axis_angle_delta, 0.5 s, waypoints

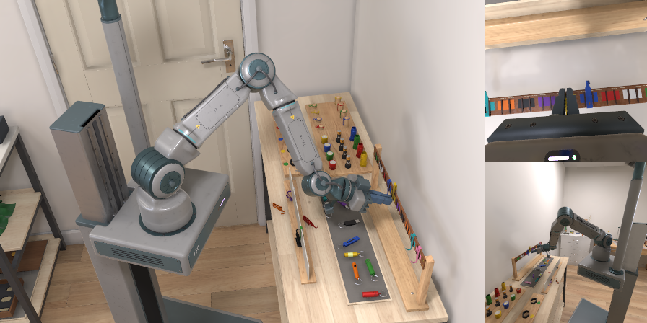R 645 243 158, 85 36 -39, -38 92 1, 3. Base. Camera 685 -926 1218, -30 73 -62, 94 32 -7

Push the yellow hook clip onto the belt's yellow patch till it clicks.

position: 0.1 0.0 -1.5; rotation: 0.40 -0.92 0.00 7.3; gripper: 0.0
